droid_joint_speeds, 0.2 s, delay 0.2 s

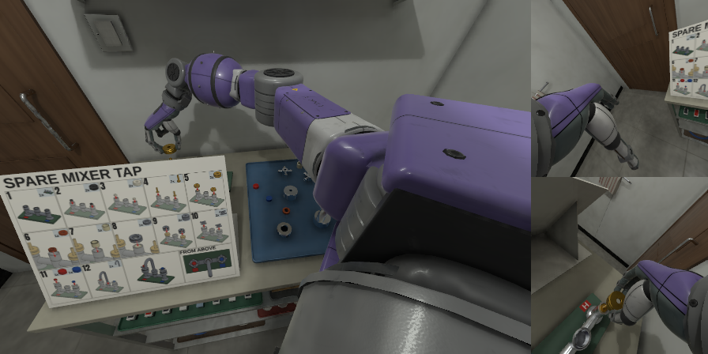R joints 115 48 -90 51 117 -65 -49, 641 -334 167, -1 0 -100, 69 72 0, 33, tips 15 22 124, 24 70 125, 6 70 125, -10 43 55. L joints 101 80 -40 131 84 -95 47, 402 291 319, 0 0 -100, -100 0 0, 96, tips 15 12 123, 21 -106 124, 4 -106 125, -13 -107 122. Torso joints 444. Base. Head -60 43. Camera 123 -72 484, 37 -64 -68, -86 -51 0

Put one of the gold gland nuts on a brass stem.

[-0.03, -0.05, 0.01, -0.07, 0.00, 0.00, -0.03, 0.82, 0.000, 0.000, 0.000, 0.000, 0.000, 0.000, 0.000, 0.000, 0.000, 0.000, 0.000, 0.000, -0.01, 0.01, -0.01, -0.02, -0.01, 0.02, -0.02, 0.00, 0.000, 0.000, 0.000, 0.000, 0.000, 0.000, 0.000, 0.000, 0.000, 0.000, 0.000, 0.000, 0.000, 0.000, 0.000, 0.00, 0.00, 0.00]
